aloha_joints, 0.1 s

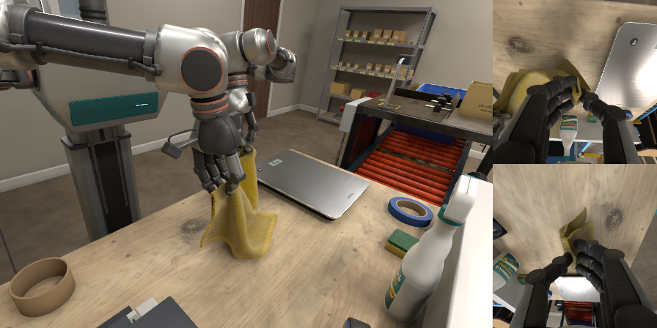R joints 107 18 -107 73 -69 73 52, 620 -25 176, 10 17 -98, -100 2 -9, 4, tips 0 -11 146, 23 8 147, 0 11 147, -23 7 147. L joints 91 39 -76 111 -101 98 160, 514 150 177, 30 0 -95, 0 100 0, 4, tips 0 12 145, 23 -6 146, 0 -10 147, -23 -7 146. Torso joints 712. Camera 912 -320 445, -56 68 -46, 74 67 8
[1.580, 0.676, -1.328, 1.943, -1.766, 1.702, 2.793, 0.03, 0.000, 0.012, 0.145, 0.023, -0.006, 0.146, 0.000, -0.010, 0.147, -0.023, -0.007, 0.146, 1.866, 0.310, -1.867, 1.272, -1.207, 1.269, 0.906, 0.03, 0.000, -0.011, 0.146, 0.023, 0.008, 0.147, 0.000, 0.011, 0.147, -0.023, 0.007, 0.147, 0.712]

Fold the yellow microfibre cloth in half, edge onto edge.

[1.645, 0.645, -1.300, 1.830, -1.729, 1.739, 2.712, 0.00, 0.000, 0.010, 0.145, 0.023, -0.006, 0.145, 0.000, -0.007, 0.146, -0.023, -0.006, 0.146, 1.874, 0.284, -1.880, 1.208, -1.214, 1.250, 0.876, 0.00, 0.000, -0.008, 0.144, 0.023, 0.008, 0.146, 0.000, 0.007, 0.147, -0.023, 0.006, 0.146, 0.711]
